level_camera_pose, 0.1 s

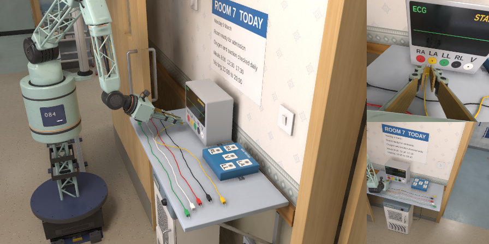R -47 822 1610, 80 50 34, 39 2 -92, 12. Camera 883, -1 46 89, 100 2 0
R488706652580550534539502408012

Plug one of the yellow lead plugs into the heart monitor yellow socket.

R493706651582550529533500406000
